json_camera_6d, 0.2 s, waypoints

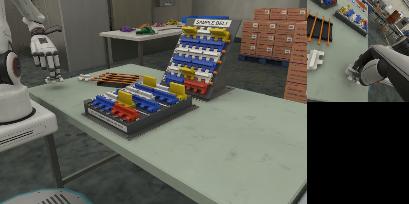R -488 -133 1281, 2 93 36, 54 29 -79, 6, tips 21 53 176, 34 80 178, 9 81 177, -14 59 81, -31 59 73. Base. Camera 402, -3 -93 -37
{"arm": {"position": [-0.488, -0.133, 1.281], "rotation": [0.841, -0.213, 0.497, 0.540, 0.294, -0.788], "gripper": 0.006, "thumb": [0.021, 0.053, 0.176], "index": [0.034, 0.080, 0.178], "middle": [0.009, 0.081, 0.177], "ring": [-0.014, 0.059, 0.081], "little": [-0.031, 0.059, 0.073]}, "base": [0.000, 0.000, 0.000]}

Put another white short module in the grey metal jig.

{"arm": {"position": [-0.435, -0.140, 1.271], "rotation": [0.772, -0.255, 0.583, 0.635, 0.261, -0.727], "gripper": 0.000, "thumb": [0.023, 0.070, 0.170], "index": [0.032, 0.072, 0.175], "middle": [0.008, 0.073, 0.174], "ring": [-0.015, 0.060, 0.079], "little": [-0.031, 0.059, 0.072]}, "base": [0.000, 0.000, 0.000]}
